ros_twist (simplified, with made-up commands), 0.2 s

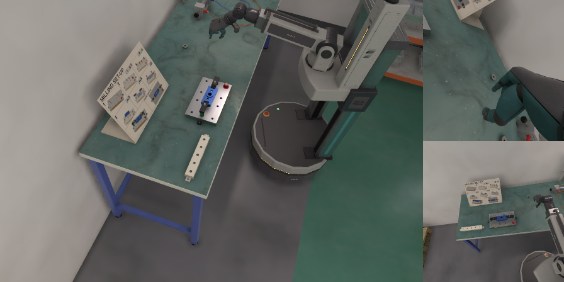R 642 -161 116, 2 -22 -97, 100 6 1, 23, tips 15 18 122, 15 76 123, 6 36 87, -9 31 79, -18 32 70. Base. Camera 788 1432 1415, -7 -55 -83, -100 2 7

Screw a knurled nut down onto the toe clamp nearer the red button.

twist: {linear: {x: -0.016, y: -0.260, z: -0.022}, angular: {x: 0.27, y: 0.04, z: 0.34}}
gripper: {position: 0.024}
thumb: {thumb_x: 0.000, thumb_y: 0.000, thumb_z: 0.000}
index: {index_x: 0.000, index_y: 0.000, index_z: 0.000}
middle: {middle_x: 0.000, middle_y: 0.000, middle_z: 0.000}
ring: {ring_x: 0.000, ring_y: 0.000, ring_z: 0.000}
little: {little_x: 0.000, little_y: 0.000, little_z: 0.000}
cmd_vel: {linear: {x: 0.000, y: 0.000}, angular: {z: 0.00}}
